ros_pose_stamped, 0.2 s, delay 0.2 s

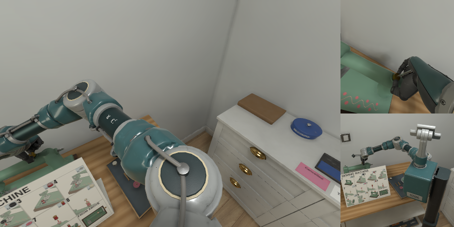R 699 -309 201, 1 -3 -100, 66 -75 3, 9, tips 19 30 107, 18 63 109, 7 45 69, -10 42 62, -21 40 56. Base. Head -80 43. Camera 68 -86 752, 12 -72 -68, -99 -17 0
pose: {position: {x: 0.6985, y: -0.3088, z: 0.2008}, orientation: {x: 0.934, y: 0.356, z: -0.002, w: 0.016}}
gripper: {position: 0.0094}
thumb: {thumb_x: 0.0189, thumb_y: 0.0298, thumb_z: 0.1070}
index: {index_x: 0.0175, index_y: 0.0632, index_z: 0.1089}
middle: {middle_x: 0.0066, middle_y: 0.0451, middle_z: 0.0695}
ring: {ring_x: -0.0099, ring_y: 0.0416, ring_z: 0.0622}
little: {little_x: -0.0210, little_y: 0.0403, little_z: 0.0562}
base: {forward: 0.0000, left: 0.0000, turn_left: 0.000}
head: {pan: -1.398, tilt: 0.745}

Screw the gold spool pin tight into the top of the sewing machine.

pose: {position: {x: 0.6996, y: -0.3085, z: 0.2007}, orientation: {x: 0.935, y: 0.355, z: -0.002, w: 0.016}}
gripper: {position: 0.0113}
thumb: {thumb_x: 0.0072, thumb_y: 0.0290, thumb_z: 0.1070}
index: {index_x: 0.0273, index_y: 0.0636, index_z: 0.1090}
middle: {middle_x: 0.0066, middle_y: 0.0451, middle_z: 0.0692}
ring: {ring_x: -0.0100, ring_y: 0.0415, ring_z: 0.0618}
little: {little_x: -0.0207, little_y: 0.0403, little_z: 0.0563}
base: {forward: 0.0002, left: 0.0001, turn_left: 0.000}
